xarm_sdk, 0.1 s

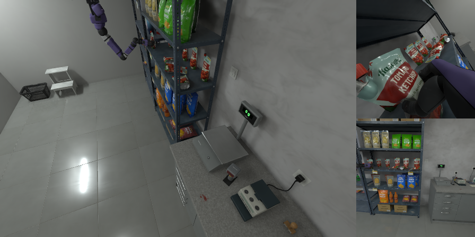R 321 566 395, 3 99 -16, 99 -1 13, 41, tips 17 11 123, 20 68 123, 4 65 124, -13 69 120, -27 61 108. Base. Camera 2379 65 1101, -65 27 -71, 38 92 0
arm.set_servo_cartesian([320.7, 565.9, 394.8, 140.5, -78.0, 128.5])
arm.set_gripper_position(372)
arm.move_thumb(17.2, 10.6, 123.2)
arm.move_index(20.3, 68.0, 123.4)
arm.move_middle(4.3, 64.7, 123.8)
arm.move_ring(-12.6, 68.5, 120.0)
arm.move_little(-26.8, 60.7, 107.9)
base.move(0.0, 0.0, 0.0)

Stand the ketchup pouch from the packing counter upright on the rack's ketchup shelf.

arm.set_servo_cartesian([320.4, 566.1, 392.9, 141.8, -78.0, 127.3])
arm.set_gripper_position(232)
arm.move_thumb(15.3, 16.5, 122.6)
arm.move_index(20.9, 65.6, 123.2)
arm.move_middle(4.3, 63.4, 123.2)
arm.move_ring(-12.6, 68.5, 119.8)
arm.move_little(-28.2, 61.3, 108.0)
base.move(0.1, 0.0, 0.0)
